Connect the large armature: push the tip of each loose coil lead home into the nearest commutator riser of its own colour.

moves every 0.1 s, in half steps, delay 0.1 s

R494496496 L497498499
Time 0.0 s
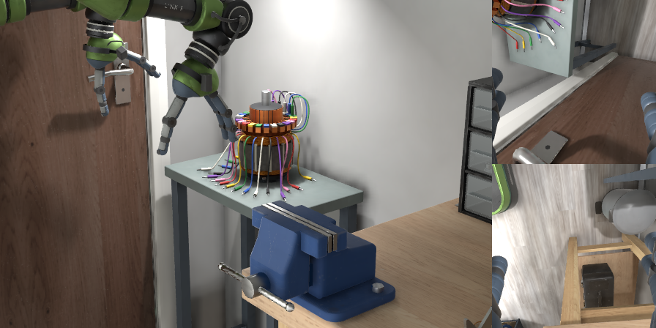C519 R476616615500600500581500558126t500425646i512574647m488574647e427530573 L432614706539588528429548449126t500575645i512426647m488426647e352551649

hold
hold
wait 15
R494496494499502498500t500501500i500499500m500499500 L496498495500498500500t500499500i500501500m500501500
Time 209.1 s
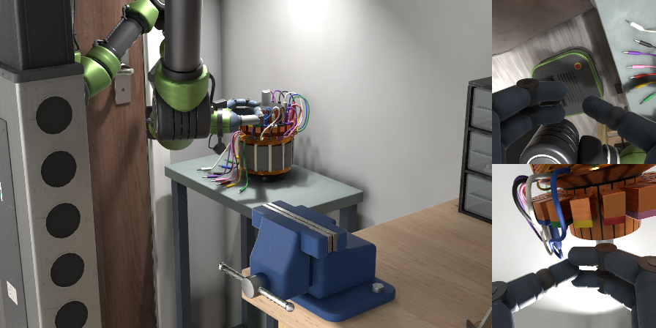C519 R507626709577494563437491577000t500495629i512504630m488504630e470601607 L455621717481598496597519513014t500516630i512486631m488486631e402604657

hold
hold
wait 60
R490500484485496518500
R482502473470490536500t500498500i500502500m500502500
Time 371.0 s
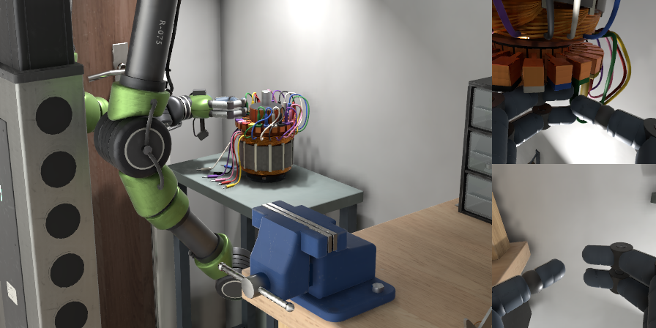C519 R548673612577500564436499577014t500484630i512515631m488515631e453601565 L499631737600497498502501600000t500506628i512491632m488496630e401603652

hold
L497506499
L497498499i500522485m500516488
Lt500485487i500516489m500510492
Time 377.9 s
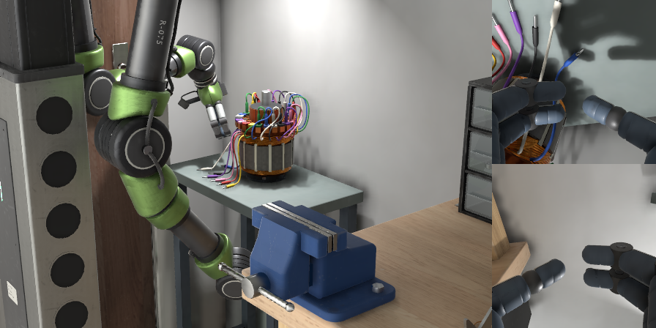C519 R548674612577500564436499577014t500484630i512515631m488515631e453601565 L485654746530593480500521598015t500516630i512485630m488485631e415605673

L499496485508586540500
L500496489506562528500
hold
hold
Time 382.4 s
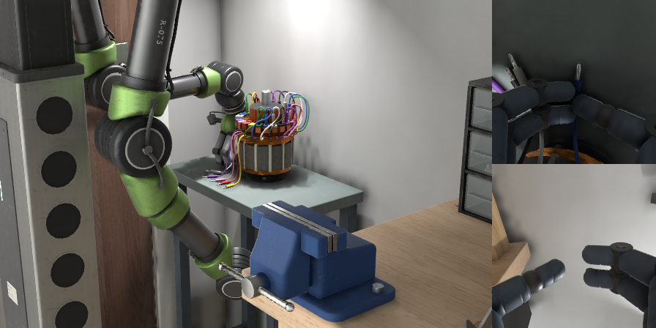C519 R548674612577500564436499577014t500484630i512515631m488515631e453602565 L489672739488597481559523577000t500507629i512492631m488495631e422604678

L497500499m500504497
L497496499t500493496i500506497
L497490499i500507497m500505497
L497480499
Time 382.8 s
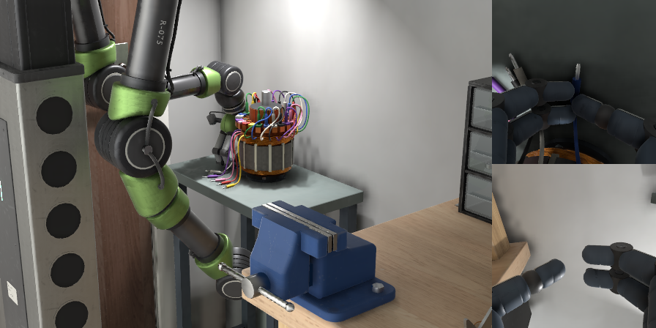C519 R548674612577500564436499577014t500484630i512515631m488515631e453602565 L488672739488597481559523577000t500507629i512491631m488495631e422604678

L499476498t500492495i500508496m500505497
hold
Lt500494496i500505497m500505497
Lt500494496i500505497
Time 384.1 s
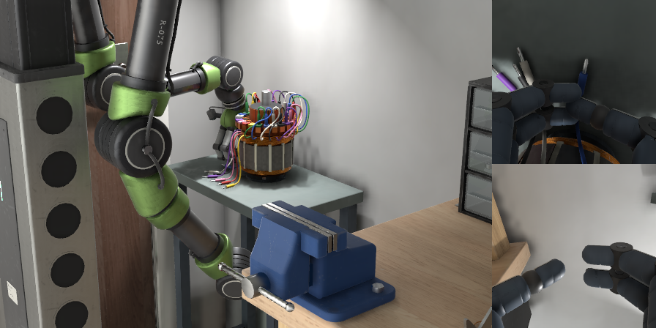C519 R548674612577500564436499577014t500484630i512515631m488515631e453601565 L489669739488597481559523577000t500501627i512498629m488498629e421604678

Lt500490493i500509495
Lt500490492i500509494m500510494
Lt500489492i500509494
L497496499t500491493i500508495m500508495
L498494501t500499498i500500498m500501498
L498492501t500510502i500491501m500491501
Lt500514502i500488501m500487501
Lt500512503
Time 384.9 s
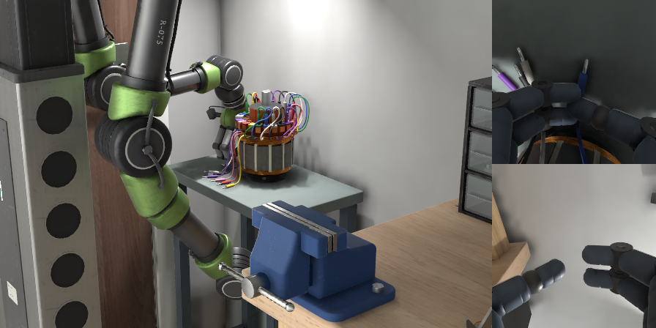C519 R548674612577500564436499577014t500484630i512515631m488515631e453602565 L488668739488597481559523577000t500504627i512495629m488496629e421604678

Li500494501
L499498498
Lt500501500
hold
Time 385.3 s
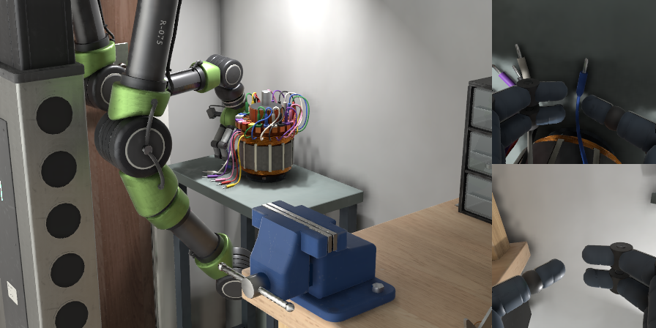C519 R548674612577500564436499577014t500484630i512515631m488515631e453602565 L488668739488597481559523577013t500516630i512486630m488485630e421604678

hold
hold
hold
L501504502502502499500t500498500i500502500m500502500
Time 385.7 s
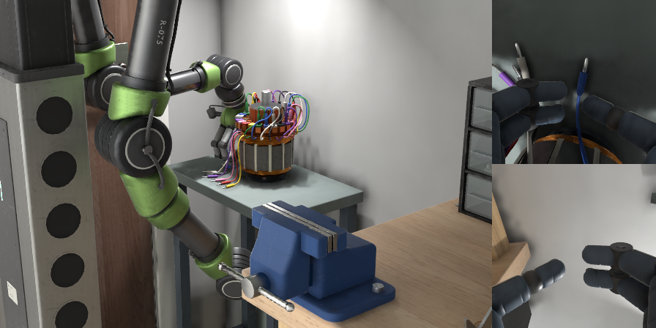C519 R548674612577500564436499577014t500484630i512515631m488515631e453602565 L488668739488597481559523577014t500516629i512485630m488485630e421604678

L502510506502504499500t500496498i500503499m500503499
L502518506t500498500i500502500m500502500
L501522502500502500500t500494497i500504498m500504498
L500520500t500500501i500500501m500500501
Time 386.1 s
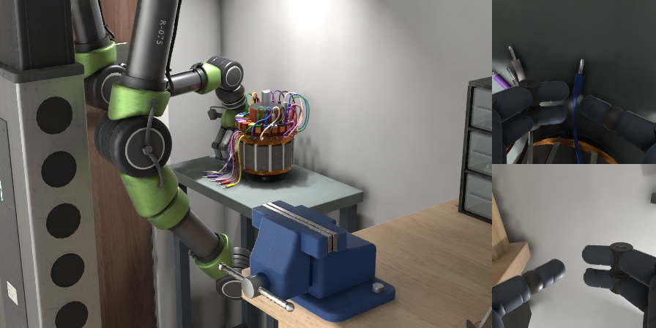C519 R548674612577500564436499577014t500484630i512515631m488515631e453601565 L489670740487597482561522576009t500513629i512487630m488487630e422604678

L497516499t500501501
Lm500499501
Li500499500
hold
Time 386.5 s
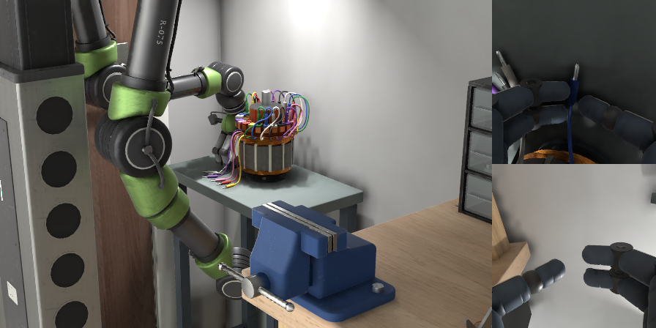C519 R548674612577500564436499577014t500484630i512515631m488515631e453601565 L489673740487597482561522576008t500512629i512488631m488488631e422604679

Lt500502501
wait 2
L497502497
Lt500502502
L495502498
Lt500498501i500504500m500504500
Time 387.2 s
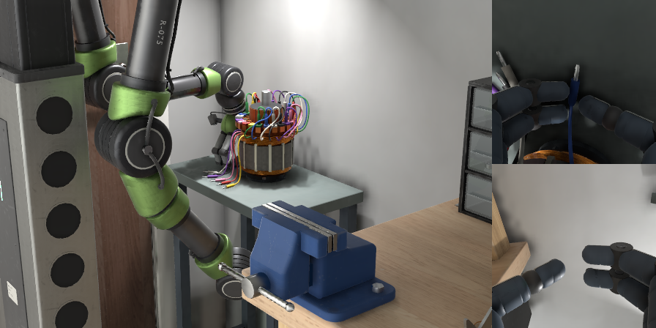C519 R548674612577500564436499577014t500484630i512515631m488515631e453601565 L489673740487598482561522576008t500513629i512487631m488488630e422604679

Lt500496501i500505500m500505500
L497502497t500496500i500505500m500505500
Lt500496500i500505500m500505500
Lt500500501i500501500m500501500
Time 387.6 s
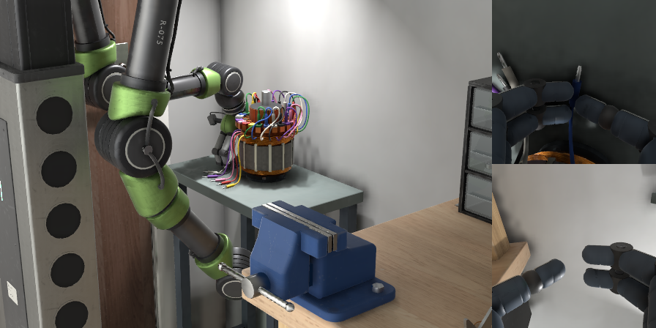C519 R548674612577500564436499577014t500484630i512515631m488515631e453602565 L489673740487598482561522576001t500509629i512491631m488492631e422604678

Lt500498499i500502499m500502499
Lt500496498i500503498m500503498
hold
hold
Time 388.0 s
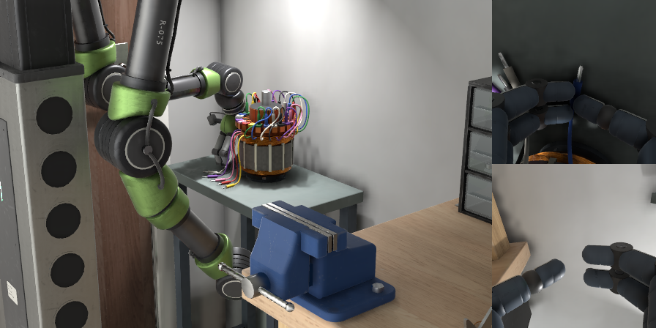C519 R548674612577500564436499577014t500484630i512515631m488515631e453602565 L488673740487597482561522576000t500508629i512492631m488492631e422604678

hold
Lt500498499
hold
hold
L499496498
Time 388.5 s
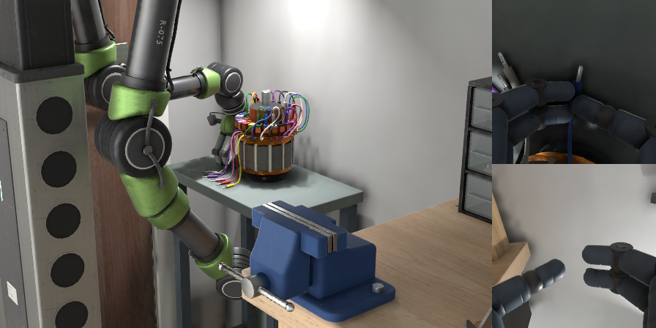C519 R548674612577500564436499577014t500484630i512515631m488515631e453602565 L488673740487597482561522576000t500507628i512492631m488493631e422604678

L499492498
L499484498
L498476501
L497480499
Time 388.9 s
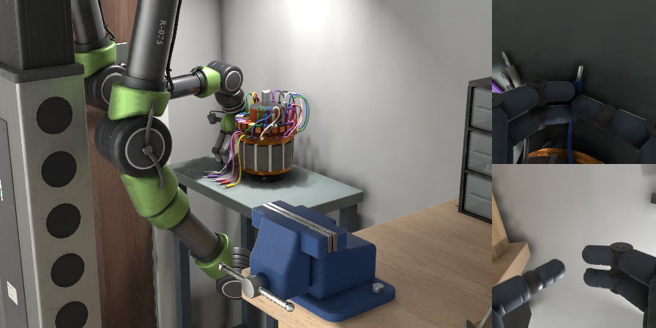C519 R548674612577500564436499577014t500484630i512515631m488515631e453602565 L489671740487597482561522576000t500507628i512492631m488493631e422604678

L497488499
hold
hold
hold
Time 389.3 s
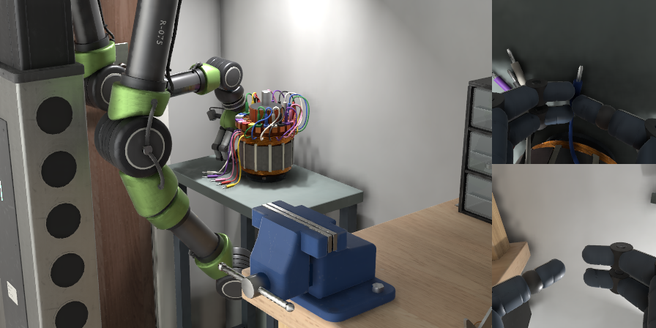C519 R548674612577500564436499577014t500484630i512515631m488515631e453601565 L488669739487597482561522576000t500507628i512492631m488493631e421604678

L491504505500484500500
L484508510500470500500
L484512510500470500500
L491514503
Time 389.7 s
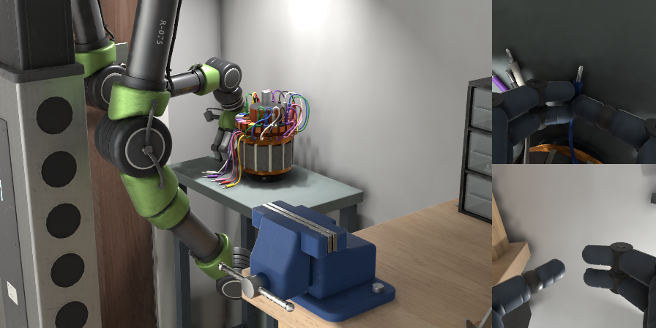C519 R548674612577500564436499577014t500484630i512515631m488515631e453601565 L487670740489597481555522580000t500507628i512492631m488493631e421604678

L496512499
L499508498
hold
hold
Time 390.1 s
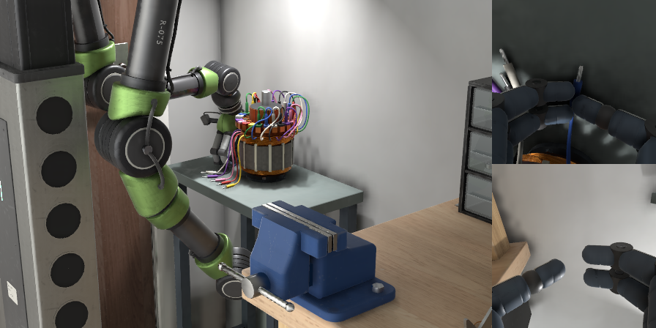C519 R548674612577500564436499577014t500484630i512515631m488515631e453601565 L486672741490597480549522584000t500507628i512492631m488493631e421604678

hold
hold
Lt500500499i500502499m500501499
Lt500504500i500498499m500497499
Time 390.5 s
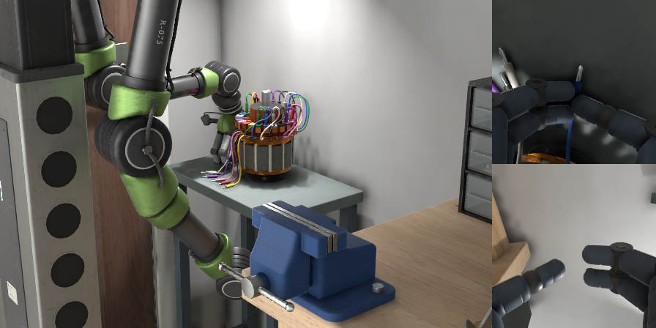C519 R548674612577500564436499577014t500484630i512515631m488515631e453601565 L487673741490597480549522584000t500507628i512492631m488493631e421604678

Lt500506501i500496500m500495500
Lt500506502m500495500
Lt500503501i500497500
Lt500502501
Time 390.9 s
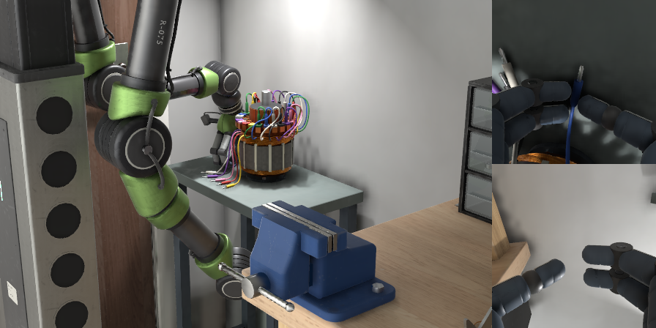C519 R548674612577500564436499577014t500484630i512515631m488515631e453601565 L487672741490597480549522584007t500512629i512488631m488488631e421604678

L497500499
hold
Lt500502501
hold
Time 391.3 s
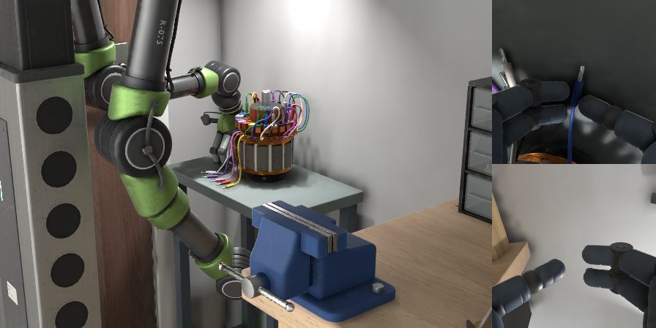C519 R548674612577500564436499577014t500484630i512515631m488515631e453601565 L486672741490597480549522584008t500513629i512488630m488488631e421604678

hold
L500500500500510500500t500502501
L500500500500520500500
L500500500500518500500
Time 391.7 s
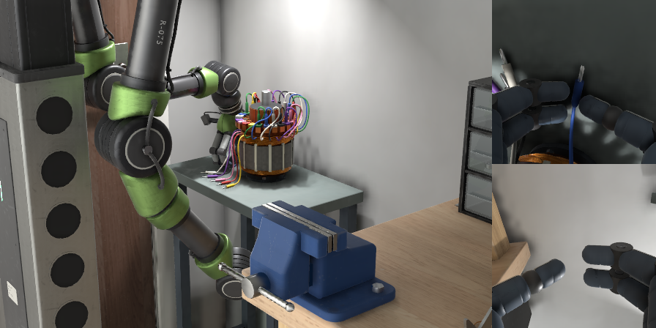C519 R548674612577500564436499577014t500484630i512515631m488515631e453601565 L486672741490597480550522584009t500513629i512488630m488488631e421604678

hold
Lt500503501
hold
hold
